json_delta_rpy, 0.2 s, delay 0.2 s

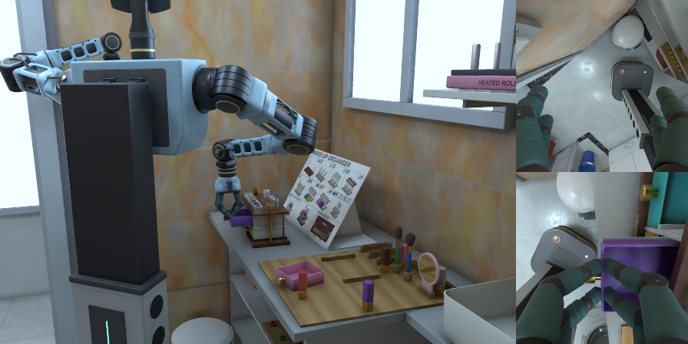R 383 -76 101, 1 -3 -100, 56 -83 3, 0, tips 18 -5 130, 19 7 130, -19 6 131, -19 -6 131. L 353 336 450, 0 0 -100, 0 -100 0, 112, tips 19 66 131, 19 -66 131, -19 -66 131, -19 66 131. Base. Camera -952 -696 568, 91 35 -21, 36 -93 -1

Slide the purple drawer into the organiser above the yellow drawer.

{"right": {"position": {"x": 1.7, "y": -3.4, "z": 0.0}}}
